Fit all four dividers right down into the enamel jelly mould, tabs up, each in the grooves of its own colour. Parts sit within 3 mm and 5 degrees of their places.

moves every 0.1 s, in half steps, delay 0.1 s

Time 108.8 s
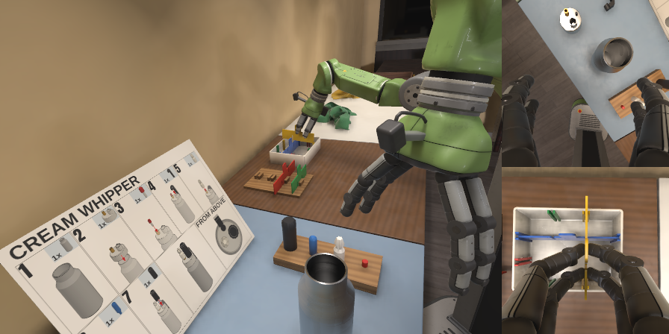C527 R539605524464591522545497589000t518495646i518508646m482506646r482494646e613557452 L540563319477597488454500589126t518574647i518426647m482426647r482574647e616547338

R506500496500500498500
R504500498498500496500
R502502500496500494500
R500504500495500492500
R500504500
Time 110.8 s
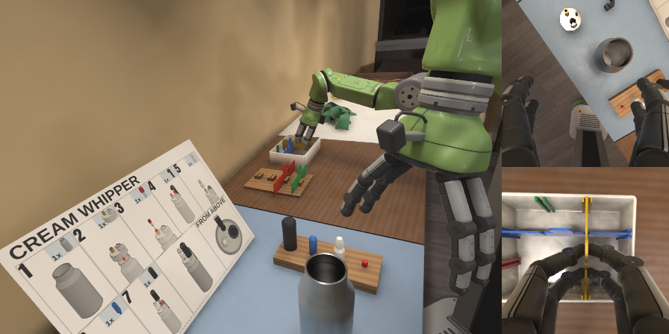C527 R539615524470593519545497589000t518495646i518508646m482506646r482494646e610558455 L540563319477597488454500589126t518574647i518426647m482426647r482574647e616547338

R502510498
R502508500
Rt500524486m500466476r500533478
R502502498
hold
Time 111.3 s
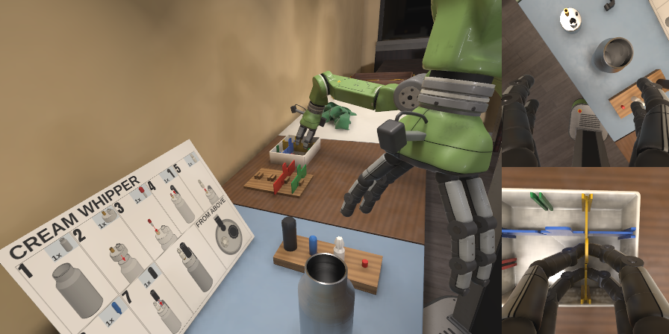C527 R539617524469593519545497589000t518495646i518508646m482506646r482494646e610559455 L540563319477597488454500589126t518574647i518426647m482426647r482574647e616547338

hold
R502500500t500515492i500476487m500478487r500521488
R502498500t500503499i500496499m500496499r500504499
Rt500499500i500501500m500501500r500499500
Rt500499500i500501500m500501500r500499500
Rt500498499i500501499m500501499r500499499
Rt500498499i500502499m500502499r500498499
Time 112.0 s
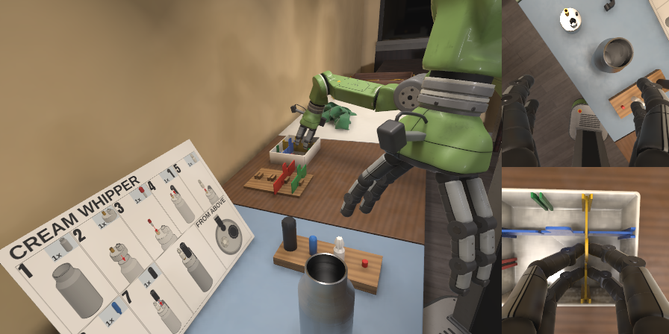C527 R539617524470593519545497589001t518493647i518510647m482509646r482491646e610559455 L540563319477597488454500589126t518574647i518426647m482426647r482574647e616547338

Rt500492500i500507500m500507500r500493500
Rt500492500i500507500m500508500r500491500
Ri500504501m500505501r500495501
R504492498
R504474498
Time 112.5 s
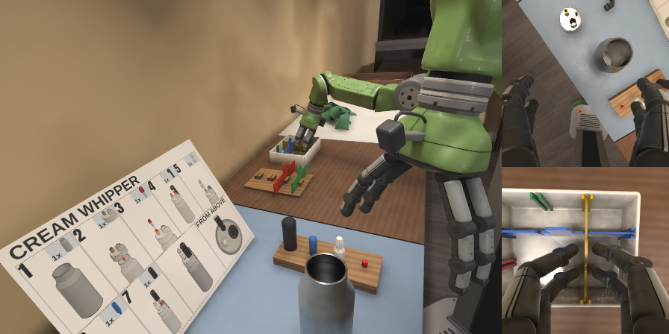C527 R539617524470593519545497589016t518484646i518516646m482516646r482484646e610559455 L540563319477597488454500589126t518574647i518426647m482426647r482574647e616547338

R502452498t500500501
R499428492
R495416484496506500500
R494438477486530505500
R492472473473556508500
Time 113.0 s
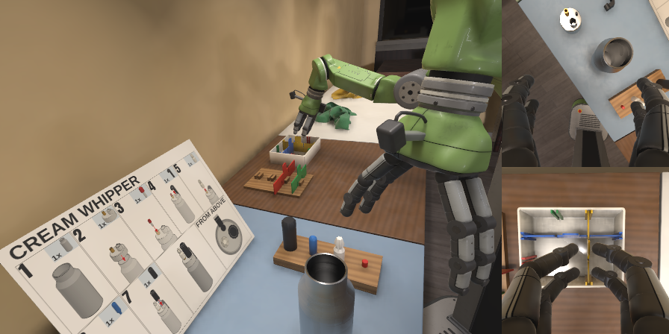C527 R538601522469593519549498587016t518484647i518516647m482516647r482484646e610555455 L540563319477597488454500589126t518574647i518426647m482426647r482574647e616547338

R492492475467574510500
R492496477465582509500
R490498471463584509500
R489498465465584507500
R489498463465584505500e492496499 Le498502500
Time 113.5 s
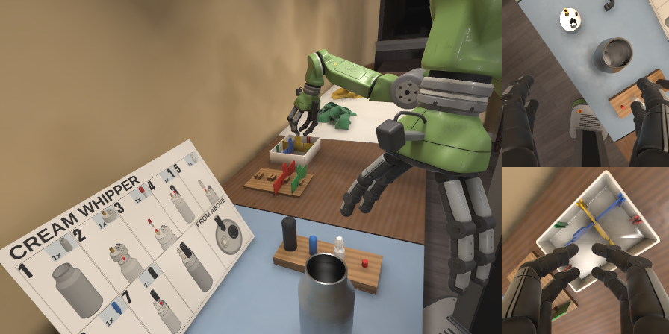C527 R535599514472595510592524531016t518484647i518516647m482516647r482484646e608555455 L540563319477597488454500589126t518574647i518426647m482426647r482574647e616547338

R487498463466586503500
R487498463466586501500
R487500463466586501500
R489498465468586500500
R489498463468586498500
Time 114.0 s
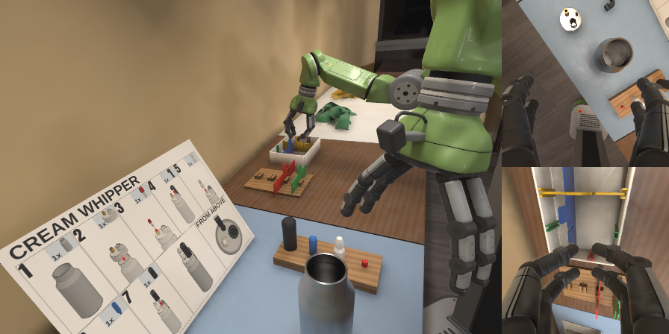C527 R531600504474597502583523449016t518484647i518516647m482516647r482484646e606555455 L540563319477597488454500589126t518574647i518426647m482426647r482574647e616548338

R487498463468586496500
R489500463468586496500
R487498463468586494500
R487498463469586492500
R489498463471586490500
